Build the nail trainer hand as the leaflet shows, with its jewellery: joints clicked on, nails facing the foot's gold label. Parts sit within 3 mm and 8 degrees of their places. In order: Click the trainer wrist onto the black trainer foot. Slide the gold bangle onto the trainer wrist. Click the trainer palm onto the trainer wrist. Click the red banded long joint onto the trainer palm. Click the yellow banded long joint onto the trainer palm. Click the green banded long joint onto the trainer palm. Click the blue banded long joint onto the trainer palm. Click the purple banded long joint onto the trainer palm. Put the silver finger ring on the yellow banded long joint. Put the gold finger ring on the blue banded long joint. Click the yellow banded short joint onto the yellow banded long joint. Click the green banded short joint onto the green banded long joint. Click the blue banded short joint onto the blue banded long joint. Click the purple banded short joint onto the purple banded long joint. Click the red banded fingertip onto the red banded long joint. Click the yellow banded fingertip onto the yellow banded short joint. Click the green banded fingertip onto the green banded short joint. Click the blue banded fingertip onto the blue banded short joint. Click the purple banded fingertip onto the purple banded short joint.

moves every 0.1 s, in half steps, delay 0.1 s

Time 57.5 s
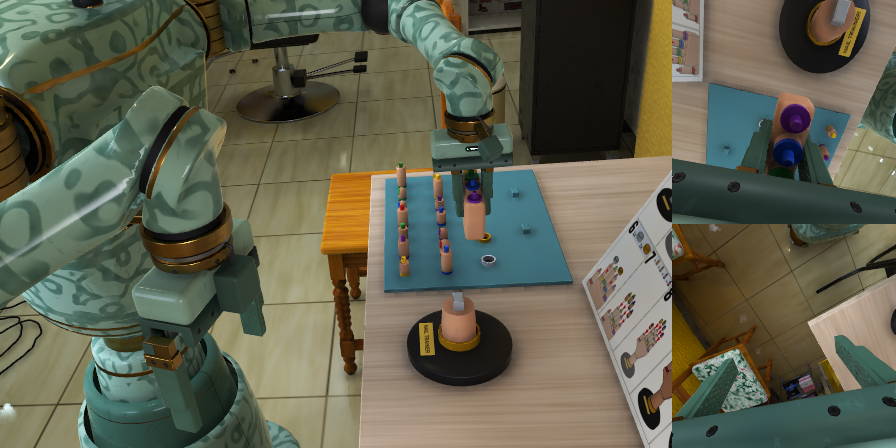C531 R465607366500600500535500594110e399577348 L536643479500600500400500506028e513579549

L459498413
L467504427
L476506445
L485504472
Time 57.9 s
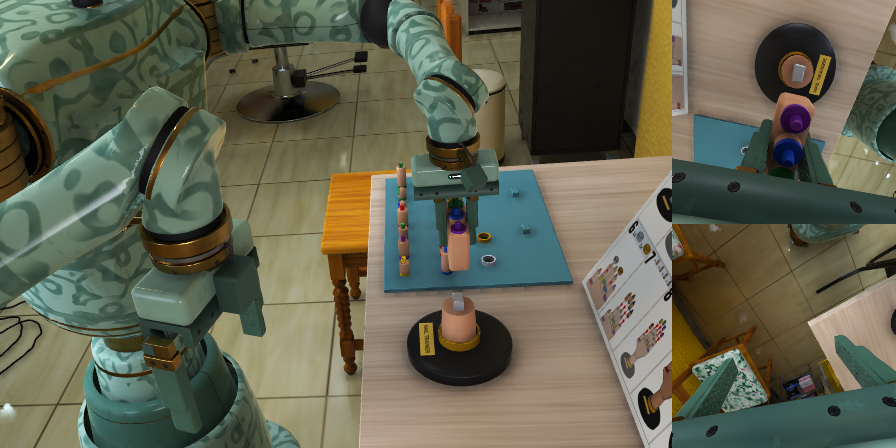C531 R465608366500600500535500594110e399577348 L528643461500600500400500506028e513580532

hold
hold
hold
L498500483
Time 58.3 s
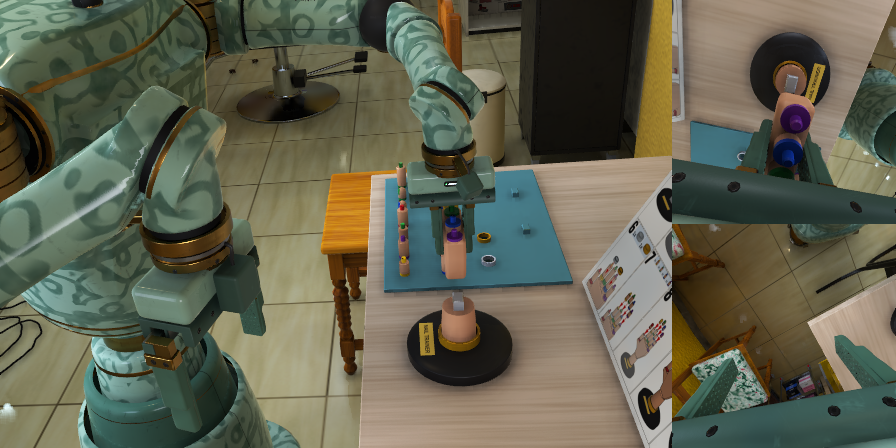C531 R465607366500600500535500594110e399577348 L527644459500600500400500506028e512581529

L499502467
L498502461
L496504462500500500500
L496508471
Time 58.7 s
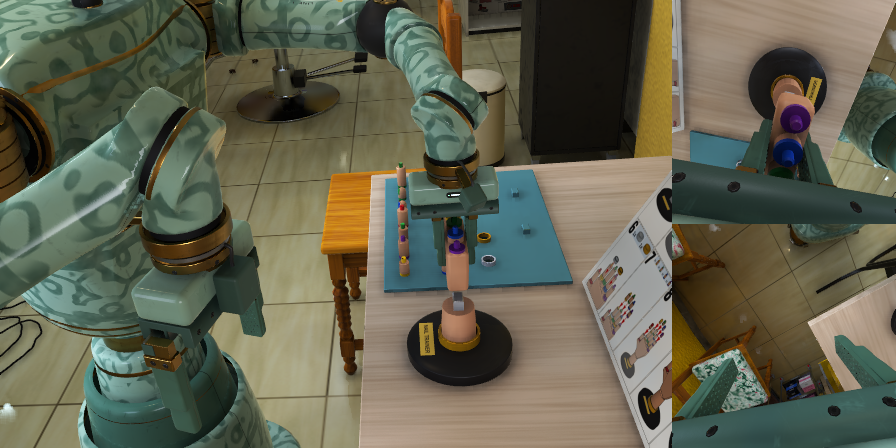C531 R465608366500600500535500594110e399577348 L527645452500600500400500506028e511581523

L498510483
L501514493
L499518498
L498520501
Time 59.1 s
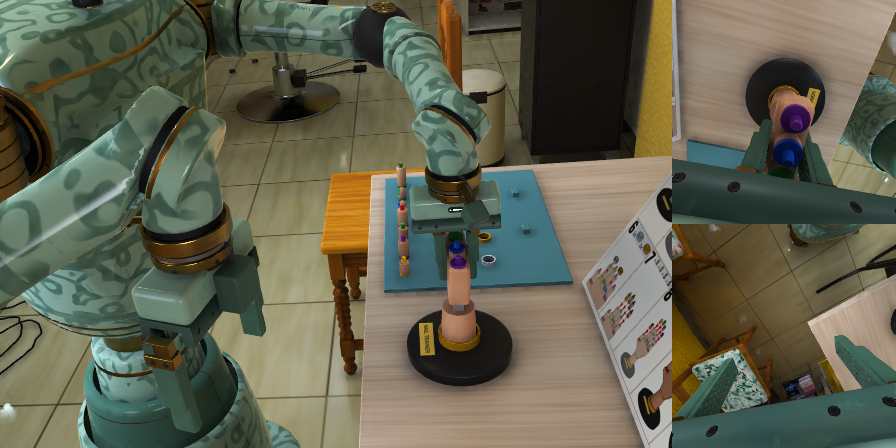C531 R465607366500600500535500594110e399577348 L526648448500600500400500506028e510583518

L500524500
L500524500
L498522501
L498524501
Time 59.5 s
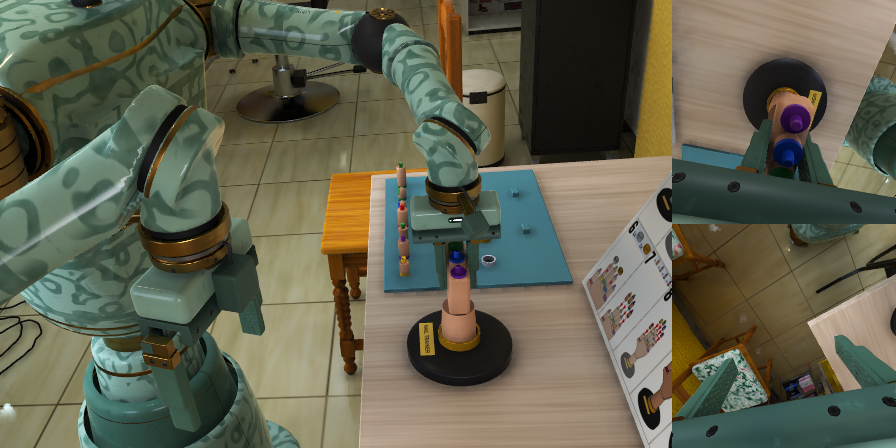C531 R465607366501600500535500594110e399577348 L526651448500600500400500506028e509585517

L501524502
hold
hold
L501510502
L499496503
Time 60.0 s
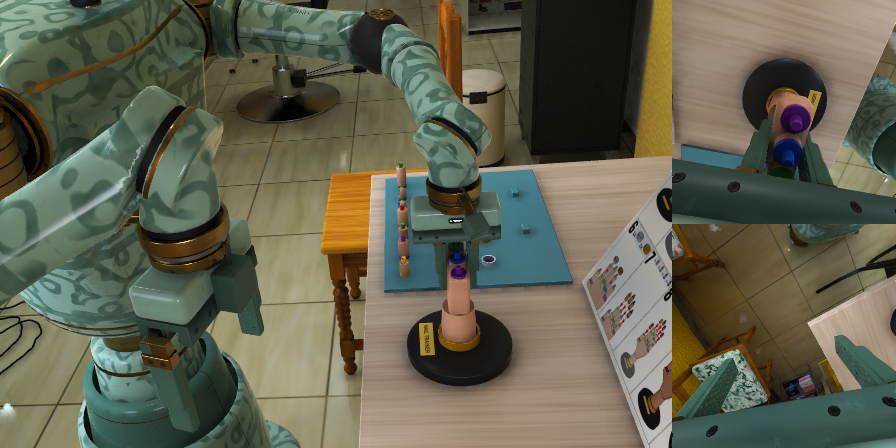C531 R465607366501600500535500594110e399577348 L526651448499600500400499506028e509585517

L498494501
hold
hold
hold
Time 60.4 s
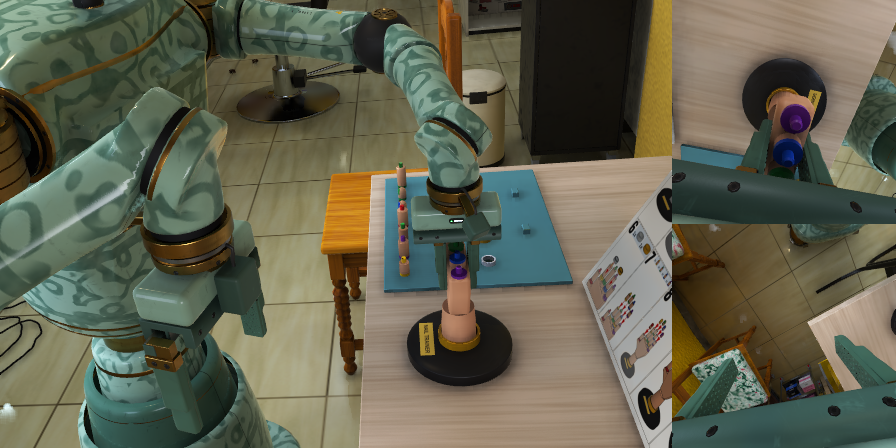C531 R465608366500600500535500594110e399577348 L526651448499600501400499506028e510585517

L499496503
hold
L498498501
L498498501499500498513
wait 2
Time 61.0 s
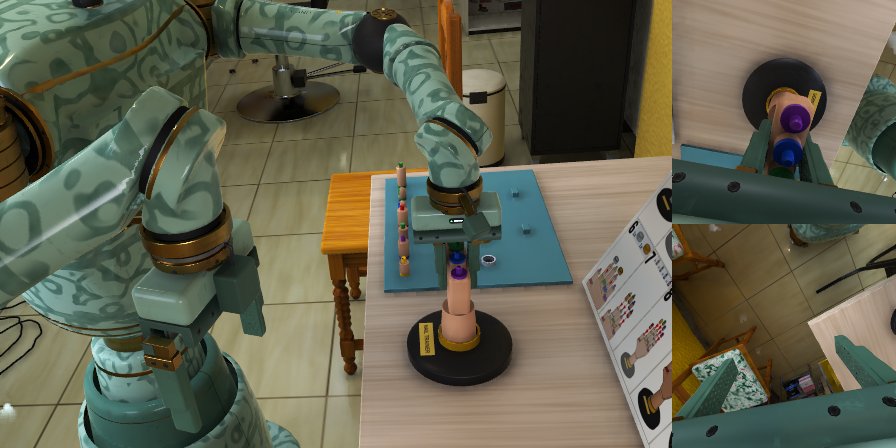C531 R465607366500600500535500594110e399577348 L526651448499600501400499506041e509585517

hold
L501494502e500506504
L501472502
L498448501
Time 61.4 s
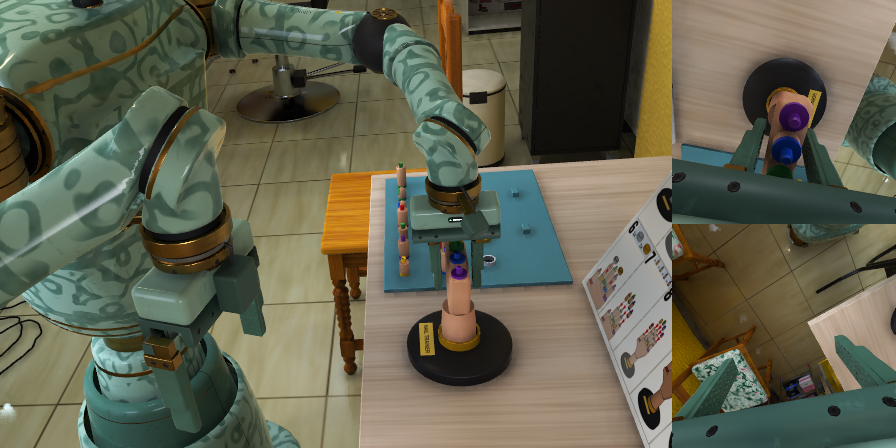C531 R465607366500600500535500594110e399577348 L526650448500600500400500506041e510585518

L498422501
L498412505
L496426522
L492450545
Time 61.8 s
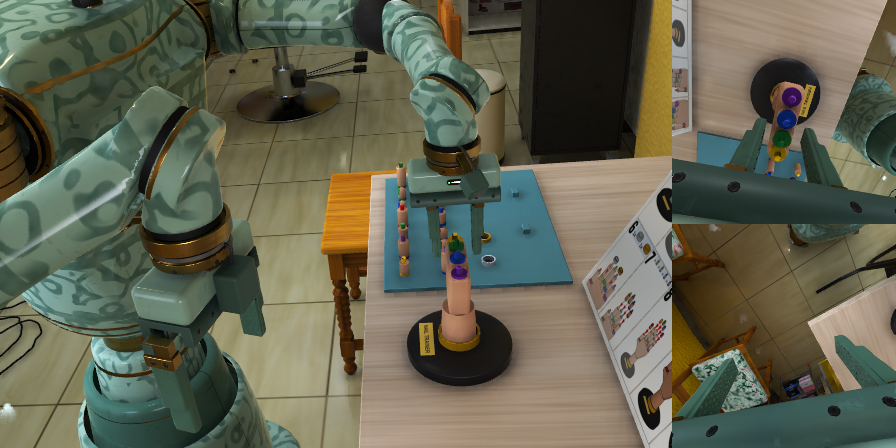C531 R465607366500600500535500594110e399577348 L526635449500600500400500506041e511576519

L488480572
L486506591500500500495
L483524599
L483534599
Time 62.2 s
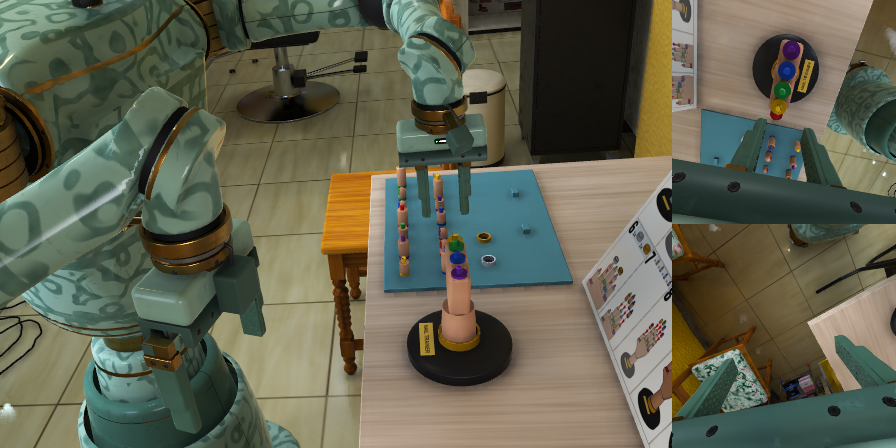C531 R465608366500600500535500594110e399577348 L524630463500600500400501506036e513573534

L485542598
L484548596
L483548594
L484548591
